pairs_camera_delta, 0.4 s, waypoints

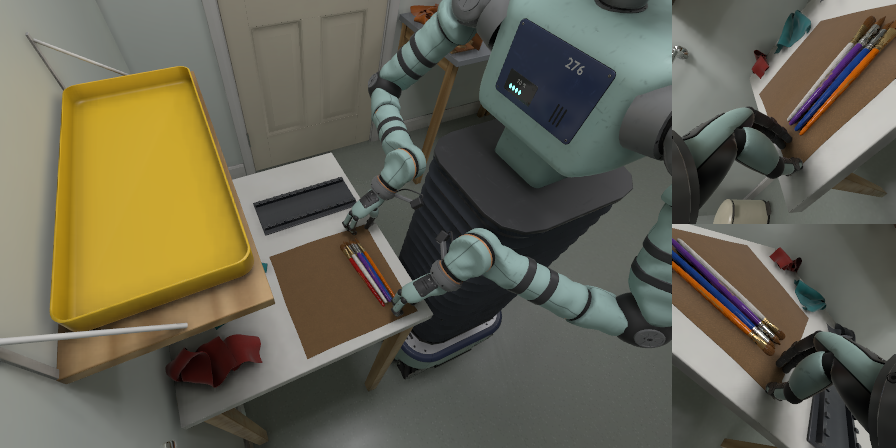R 63 11 860, -5 60 80, -91 30 -28, 24, tips 12 21 104, 17 57 105, 3 58 105. L 155 178 741, -5 60 80, 91 -30 28, 24, tips 13 -21 105, 18 -57 105, 4 -58 105. Base. Camera 709, 3 -59 -80

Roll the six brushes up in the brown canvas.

R: position x=+0 y=+2 z=+3 thumb thumb_x=+0 thumb_y=+0 thumb_z=+0 index index_x=+0 index_y=+0 index_z=+0 middle middle_x=+0 middle_y=+0 middle_z=+0 | L: position x=+0 y=+1 z=+2 grip=-1 thumb thumb_x=+0 thumb_y=+0 thumb_z=+0 index index_x=+0 index_y=+0 index_z=+0 middle middle_x=+0 middle_y=+0 middle_z=+0 | base forward=+0 left=+0 turn_left=+0.0
